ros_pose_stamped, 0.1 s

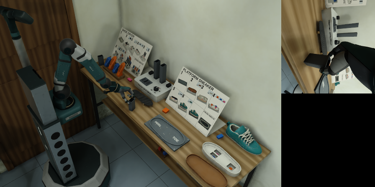R 450 -236 83, 12 -62 -77, 98 19 0, 26, tips 16 18 125, 15 75 126, 6 43 74. Base. Camera -359 -1395 1370, 46 60 -66, 78 -63 -2
pose: {position: {x: 0.4499, y: -0.2361, z: 0.0833}, orientation: {x: 0.598, y: 0.727, z: -0.213, w: 0.260}}
gripper: {position: 0.0263}
thumb: {thumb_x: 0.0155, thumb_y: 0.0176, thumb_z: 0.1248}
index: {index_x: 0.0153, index_y: 0.0748, index_z: 0.1261}
middle: {middle_x: 0.0058, middle_y: 0.0431, middle_z: 0.0741}
base: {forward: 0.0000, left: 0.0000, turn_left: 0.000}

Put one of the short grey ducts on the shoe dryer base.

pose: {position: {x: 0.4498, y: -0.2361, z: 0.0833}, orientation: {x: 0.603, y: 0.726, z: -0.210, w: 0.255}}
gripper: {position: 0.0228}
thumb: {thumb_x: 0.0155, thumb_y: 0.0195, thumb_z: 0.1237}
index: {index_x: 0.0153, index_y: 0.0715, index_z: 0.1249}
middle: {middle_x: 0.0058, middle_y: 0.0430, middle_z: 0.0721}
base: {forward: -0.0001, left: 0.0000, turn_left: 0.000}
